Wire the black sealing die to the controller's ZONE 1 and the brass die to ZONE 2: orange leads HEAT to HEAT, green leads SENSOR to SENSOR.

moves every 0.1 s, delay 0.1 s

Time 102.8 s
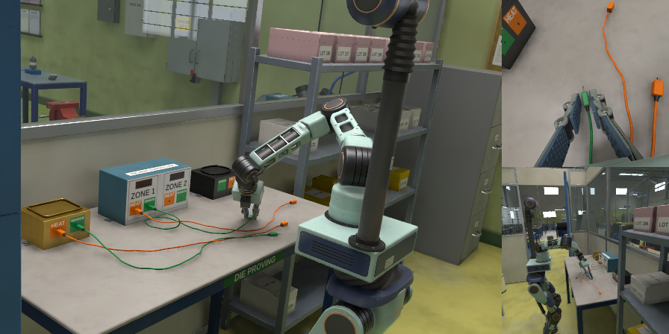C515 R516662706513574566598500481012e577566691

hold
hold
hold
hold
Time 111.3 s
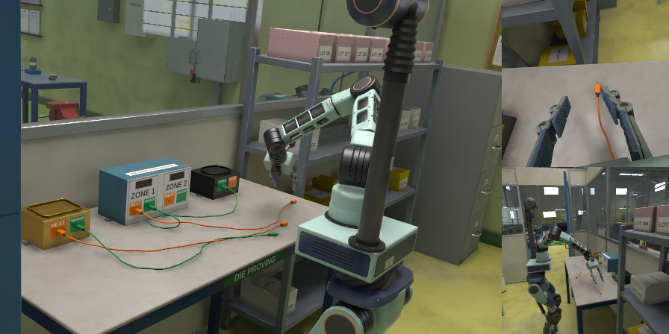C515 R548646753528571564592500460060e597545682

R519512515501514500500
R513512514501510500500
R506507508
R502502503
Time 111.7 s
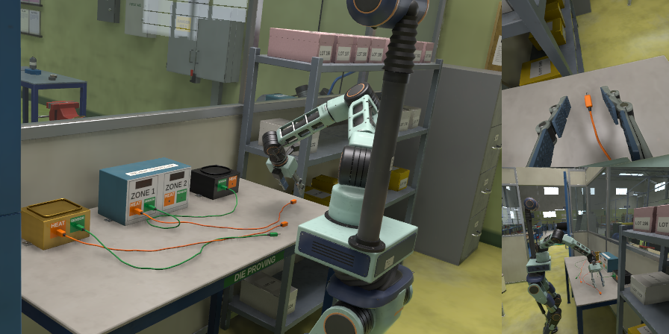C515 R556651758540571558583500444060e594551685

hold
R500500500500500500500
R500501500500500500476
R500506501500501500500
R500513502500502500500
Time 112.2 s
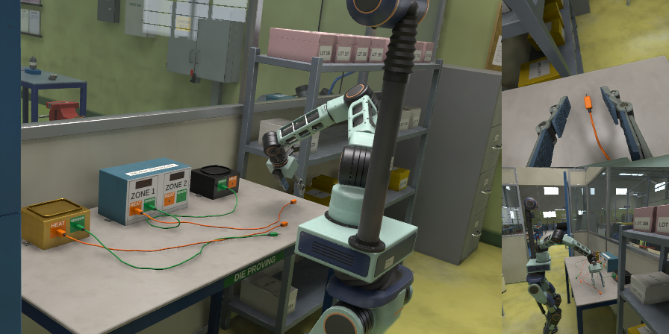C515 R556651759540571558583500444060e594552686

R501519503500502500500
R502522503e497519507
R502519503500501500500
R502514503
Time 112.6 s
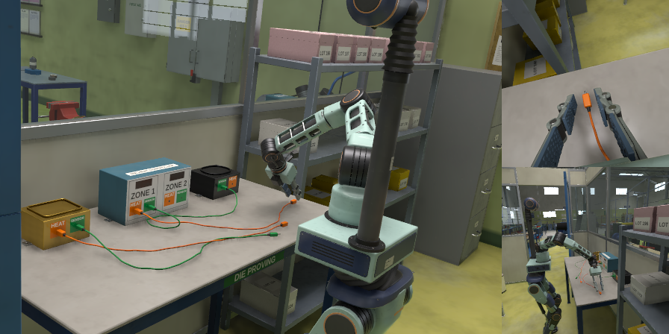C515 R556658760541571557581500442036e592558688

R501507501
hold
hold
hold
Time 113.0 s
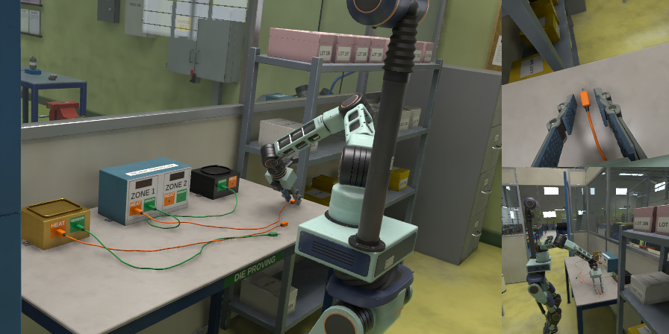C515 R557662761542571557581500441036e591561689

R500500501500500500464
hold
hold
hold
hold
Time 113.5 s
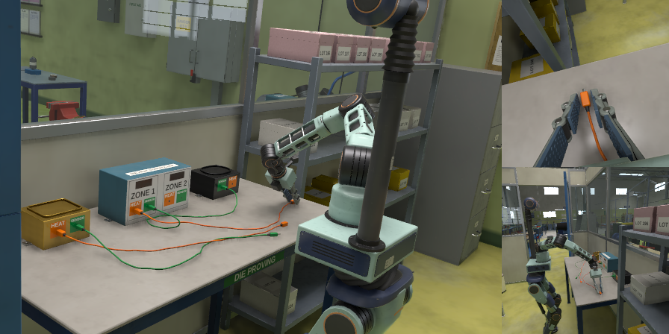C515 R557662761542571557581500441017e591561689

hold
hold
hold
hold
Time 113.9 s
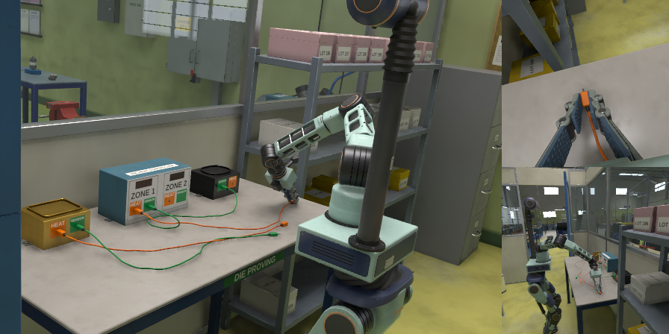C515 R557662761542571557581500441013e591561689

hold
R497489499500496500500
R494477499500491500500
R490470499500487500500
R487471498500484500500
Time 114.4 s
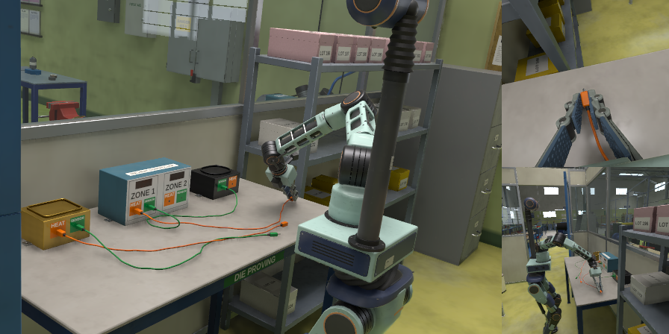C515 R555657760538571560585500447013e593557687

R484480498500482500500e515482490
R482491498500482500500
R482498497500482500500
R480499497500481500500
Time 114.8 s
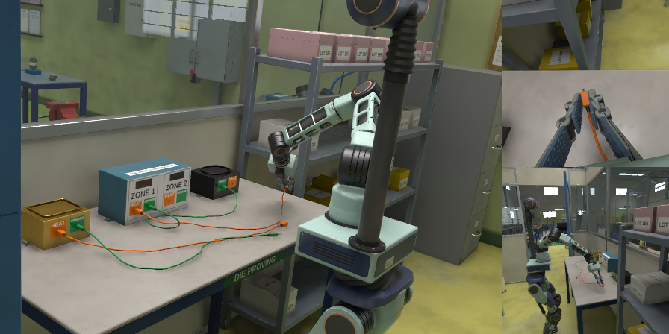C515 R549649760521571568596499471013e599548683

R481500497500481500500
R481500497500481501500
R481500496500481501500
R481500496500481500500
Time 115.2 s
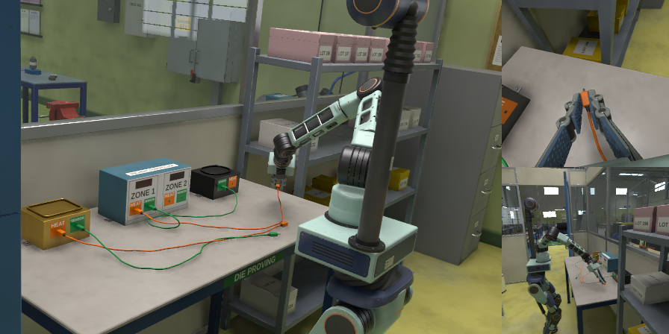C515 R540649759501571571600499499013e603546681

R481500497500482500500
R481500497500482501500e511502498
R481500496500481501500e511502498
R481500496500481500500e509500498
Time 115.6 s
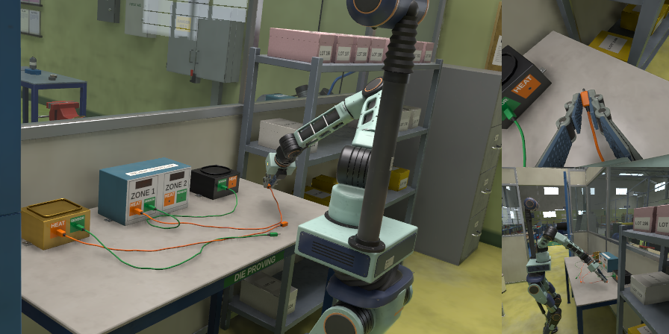C515 R531649757481571568596499527013e607545679

R481500497500482500500e503499499
R482500497500482500500
R481500497500481500500
R480501498500482500500
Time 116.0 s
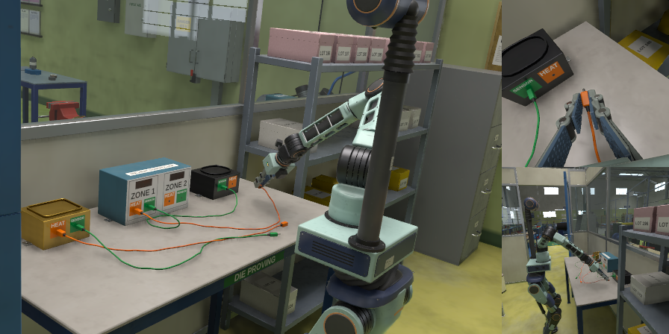C515 R523649756463571560585499553013e608545679

R477505503500483500500
R476508508500484500500
R477509511500487500500
R481508511500491500500
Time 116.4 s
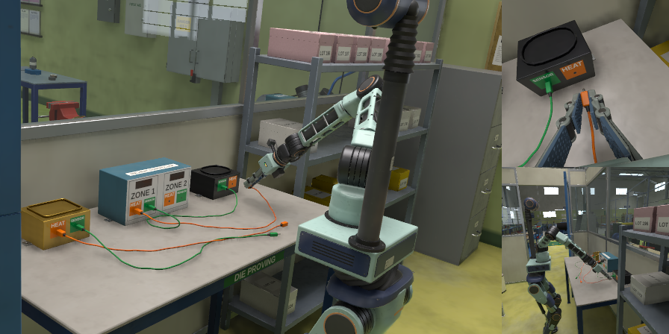C515 R513651758448571548568500574013e600544681

R486504509
R491501506500499500500
R496500503
hold
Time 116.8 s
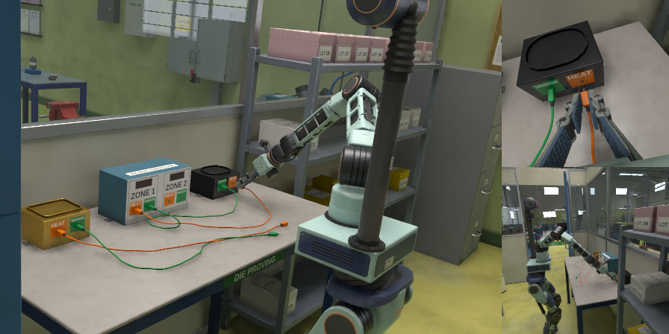C515 R507653762444571543561500579013e591546683

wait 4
R501500500
hold
hold
hold
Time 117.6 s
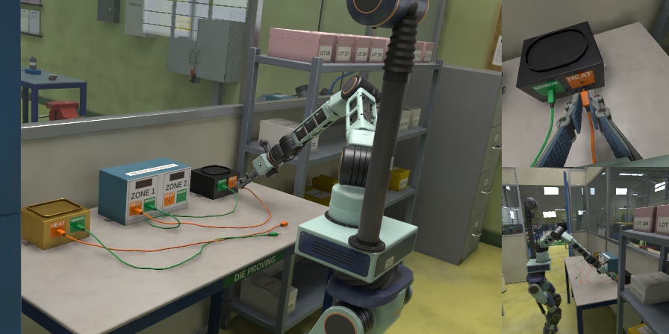C515 R507653762444571543561500579013e590546683

R497500502
R494499504
R493500504
R493500504
R494500505
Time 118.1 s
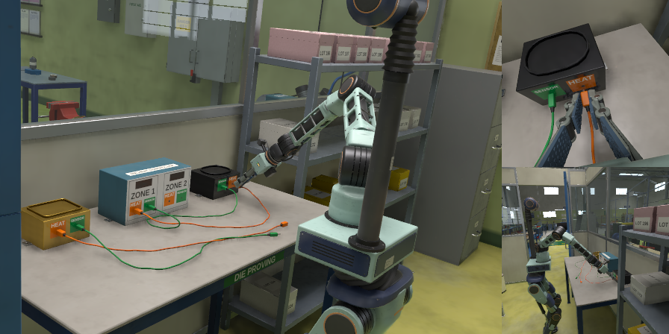C515 R504653763444571543561500579013e587546683

R494500505
R492499505501499501500
R490500507502500502500
R490500507
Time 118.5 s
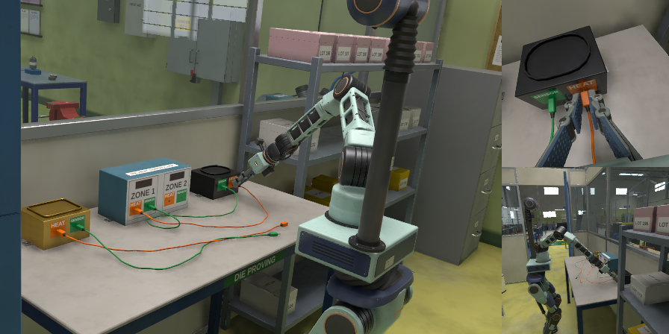C515 R503653765444571543561500580013e584546684

R490499507502500502500
R488499508
R487499509
R486499510
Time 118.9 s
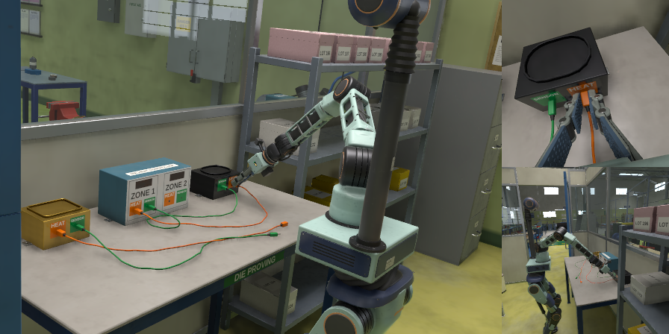C515 R502653766444570543561500580013e584547684

R485499511503500503500
hold
R487499510
R490500507502500502500
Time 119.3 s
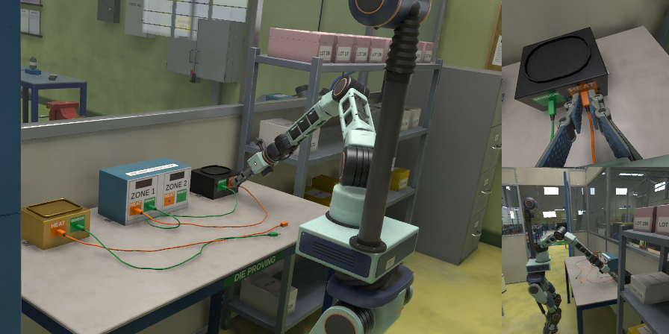C515 R502653766444571543561500580013e583547684

R494500504501500501500
R498500501
R502500498501500501500
R502500498500500500500
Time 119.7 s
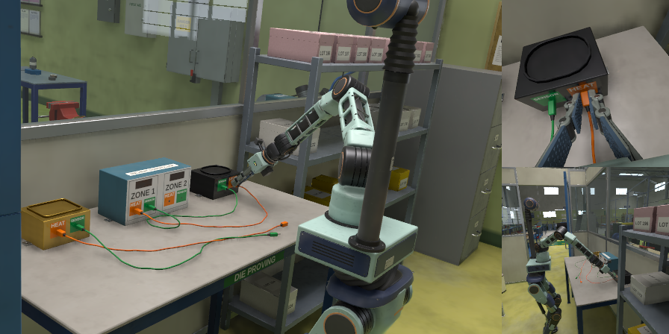C515 R502653766444571543561500579013e584547684

hold
R502500498
hold
R503500498500500500522
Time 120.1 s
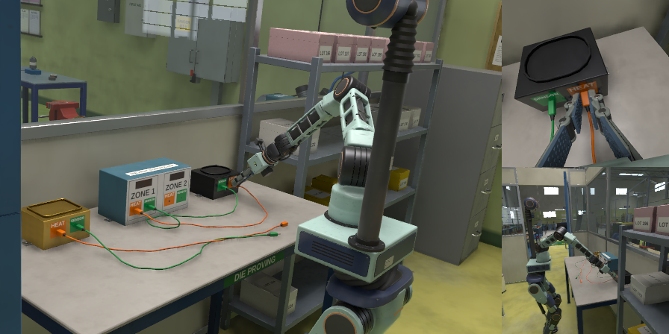C515 R502653765444570543561500579013e585547684

hold
hold
hold
hold
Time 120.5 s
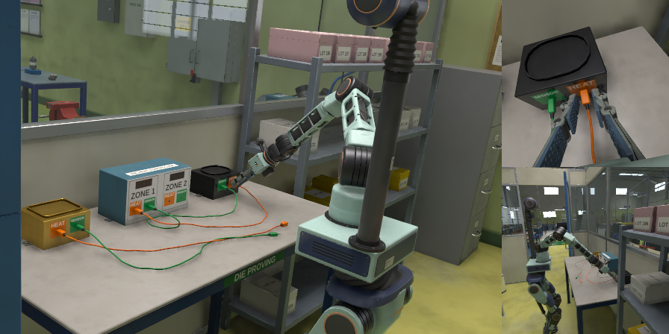C515 R503653765444570544561500579032e586547684

hold
hold
hold
R506492495499503499524
R513484490498508498500
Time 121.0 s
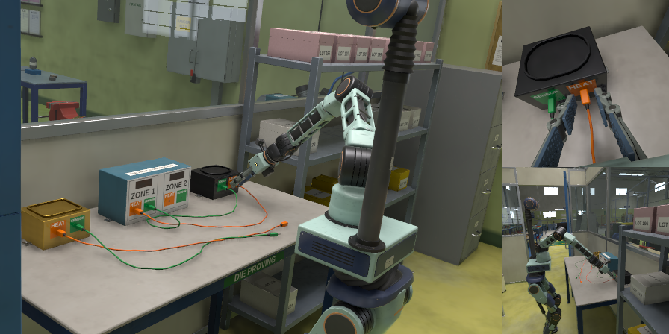C515 R503653765444571543561500579036e586547684

R518479484498513498500
R519480479497516498500
R516487474497517498500
R510495471498518498500e503484488
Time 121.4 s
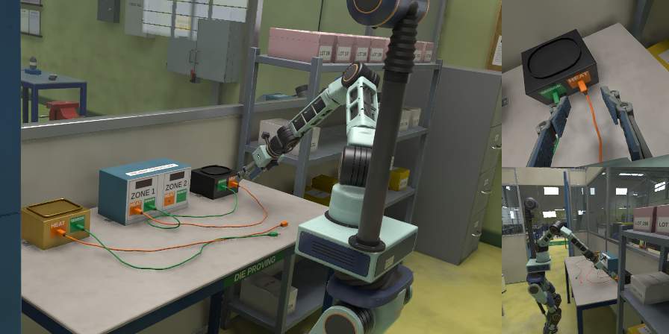C515 R511644757456574551576500565060e588535677

R507500469498518498500e498488491
R505500469498518498500
R505501469498518499500
R505502469498518499500
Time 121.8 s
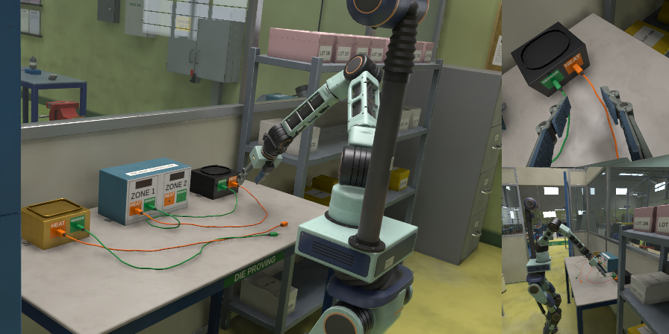C515 R513643743473576559591500542060e588529673

R505502469498518499500
R504501468498518499500
R505502468498519499500
R505502469498519499500
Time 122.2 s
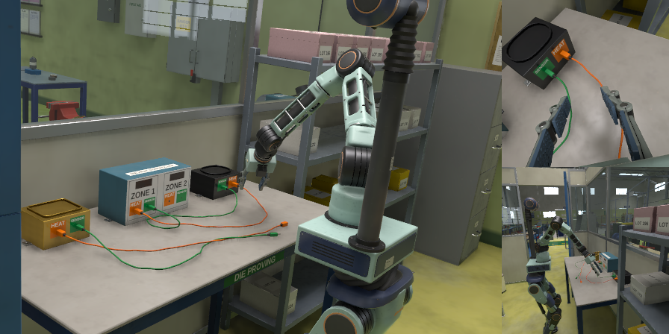C515 R516644729491577563599500515060e581526671

R505501469499518500500
R505501469499518500500
R505501468499518499500e481503499
R505502469499518499500
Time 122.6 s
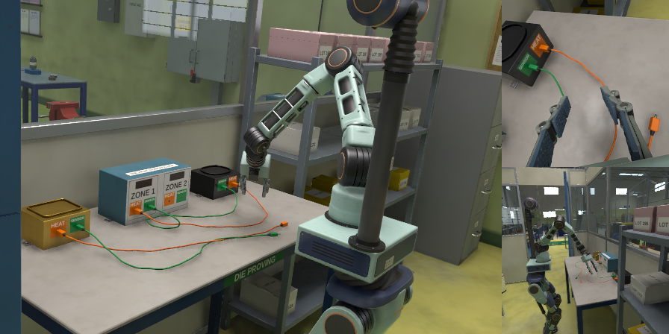C515 R518644715508578562599500487060e572525669

R505502468500519500500
R505501468501519499500
R505501469500518499500
R506502469500518499500
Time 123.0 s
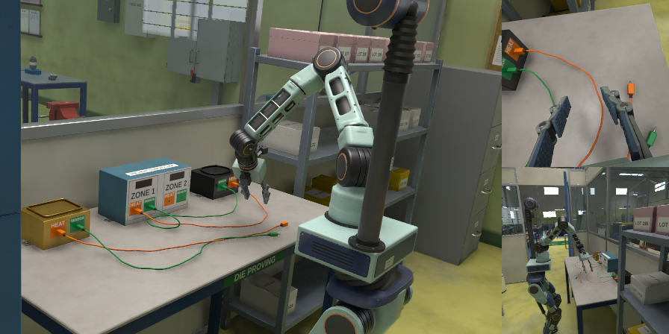C515 R520645701526578558591500460060e563527669

R506501469501518499500
R505501468501518499500e480510500
R505501469501518498500
R506502469501519498500
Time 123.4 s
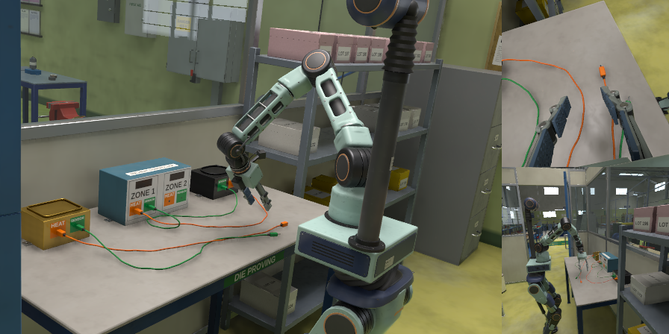C515 R522645687541576550577500436060e554529668

R506502468501519499500
R507502469500518499500e481501490
R511505477500517498500e476487473
R515509486500516499500e476482465
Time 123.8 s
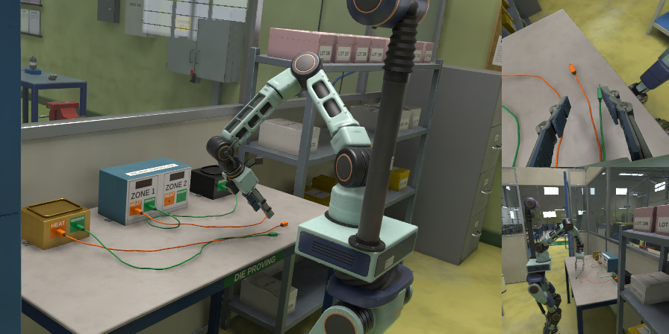C515 R525646673555575537556500417060e546532666

R516510496500513500500e486489477
R516510504500510500500e494497492
R510507504e498500498
hold
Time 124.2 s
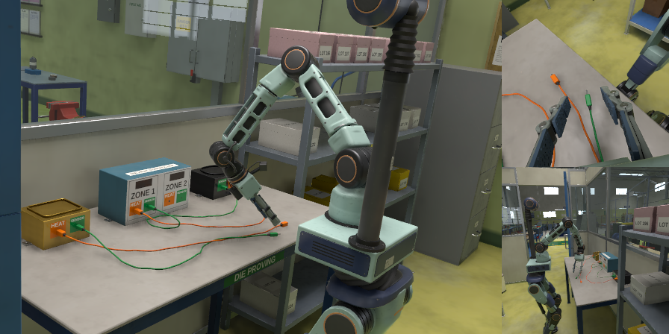C515 R531651672562574527540500408060e538527656

hold
hold
R501507501500501500471e495502498
R503515501e488505495
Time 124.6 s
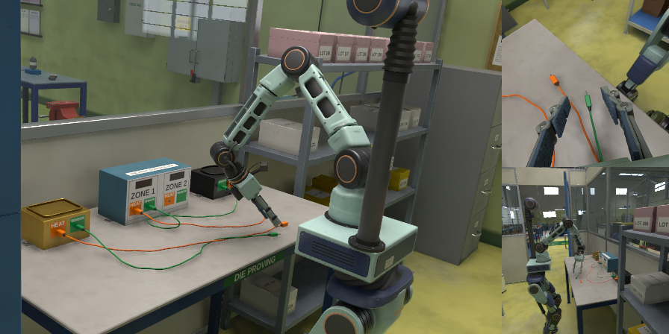C515 R531651672561574527540500408059e538527656

R504520501500501500500e484507493
R504521502e483509493
R503518502e486508494
R503513501e490506495
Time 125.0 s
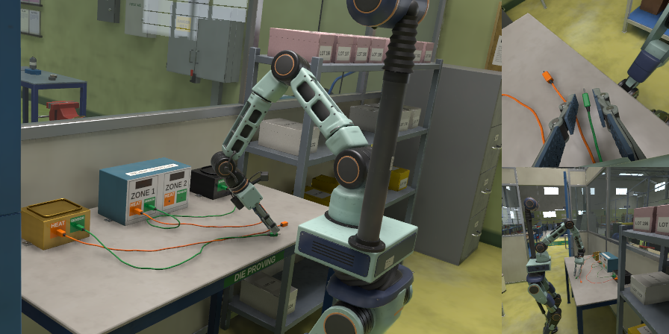C515 R533659673562574526539500408031e532530654

R502507500e495503497
R500502500e498500499
hold
hold
